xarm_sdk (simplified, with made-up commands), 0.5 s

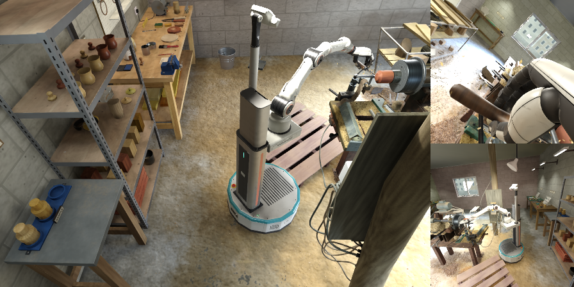R 933 43 272, 30 -25 -92, 84 -39 37, 26, tips 21 38 176, 30 86 178, 6 85 178, -17 81 173, -39 83 155. Base. Camera -965 -942 1387, 33 61 -72, 85 -53 -5
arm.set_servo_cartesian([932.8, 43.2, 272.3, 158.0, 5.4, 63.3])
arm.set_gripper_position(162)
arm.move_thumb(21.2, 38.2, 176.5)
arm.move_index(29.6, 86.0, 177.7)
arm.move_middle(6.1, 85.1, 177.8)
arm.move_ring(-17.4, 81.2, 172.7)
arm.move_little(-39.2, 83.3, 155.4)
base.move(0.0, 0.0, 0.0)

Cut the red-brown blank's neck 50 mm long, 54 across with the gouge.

arm.set_servo_cartesian([947.6, 56.3, 269.5, 162.9, 4.7, 61.8])
arm.set_gripper_position(72)
arm.move_thumb(17.2, 66.3, 167.5)
arm.move_index(29.1, 73.1, 173.5)
arm.move_middle(6.6, 72.2, 171.8)
arm.move_ring(-16.8, 76.7, 171.0)
base.move(-0.1, -0.2, 0.0)
